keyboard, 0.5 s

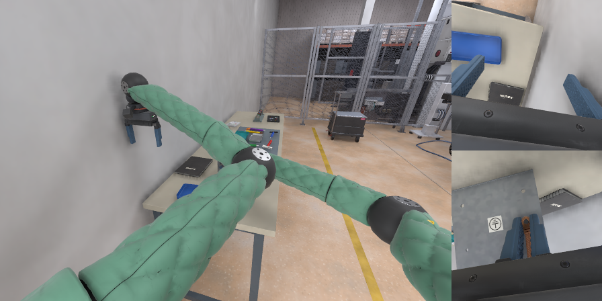R -14 488 867, -49 62 62, -79 0 -62, 10. L -314 285 709, 0 100 0, -96 0 28, 110. Camera 574, 0 41 91, 100 0 0

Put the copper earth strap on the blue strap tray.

R> d9 r10 s8 k1 q1 l1 x10
